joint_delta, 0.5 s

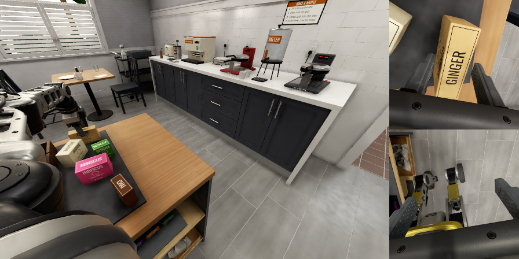R joints 119 55 -88 130 -61 98 -102, 291 -179 266, 0 0 -100, 0 -100 0, 110. L joints 68 85 -82 28 98 -71 100, 241 809 79, 6 19 -98, 39 90 20, 53. Torso joints 440. Base. Head 35 35. Camera 112 51 470, 66 47 -58, 58 -81 0

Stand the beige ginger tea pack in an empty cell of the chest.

L499500500500501500500492 B500500500
